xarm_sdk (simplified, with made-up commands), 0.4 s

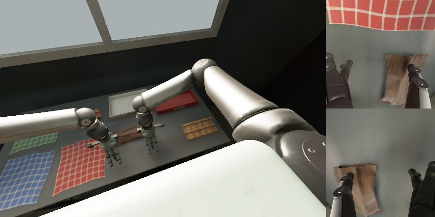R 405 -24 869, -2 0 -100, -100 1 2, 126, tips 0 -75 145, 23 103 129, 0 74 147, -23 102 130. L 407 192 870, -2 -1 -100, 100 0 -2, 126, tips 0 75 145, 23 -103 129, 0 -74 146, -23 -103 129. Base. Head -18 54. Camera 125 -22 1545, 56 -18 -81, -31 -95 0
right.set_servo_cartesian([405.1, -24.0, 869.0, 178.8, -0.2, -90.4])
right.set_gripper_position(850)
right.move_thumb(0.0, -74.7, 145.4)
right.move_index(23.0, 102.7, 129.1)
right.move_middle(0.0, 74.3, 146.7)
right.move_ring(-23.0, 101.6, 130.1)
left.set_servo_cartesian([406.6, 192.1, 869.5, -178.8, 0.3, 90.2])
left.set_gripper_position(850)
left.move_thumb(0.0, 75.0, 145.2)
left.move_index(23.0, -102.6, 129.2)
left.move_middle(0.0, -74.0, 146.5)
left.move_ring(-23.0, -102.6, 129.1)
base.move(0.0, 0.0, 0.0)
head.move(-18.1, 53.9)

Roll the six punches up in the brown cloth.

right.set_servo_cartesian([466.4, -25.0, 871.5, 179.7, -0.1, -90.4])
right.move_thumb(0.0, -75.4, 145.0)
right.move_index(23.0, 102.4, 129.6)
right.move_middle(0.0, 74.2, 146.7)
right.move_ring(-23.0, 102.8, 129.2)
left.set_servo_cartesian([467.5, 191.7, 873.5, -180.0, 0.3, 90.1])
left.move_thumb(0.0, 75.5, 145.5)
left.move_index(23.0, -102.9, 128.9)
left.move_middle(0.0, -74.3, 146.6)
left.move_ring(-23.0, -103.0, 129.3)
base.move(-0.1, 0.0, 0.0)
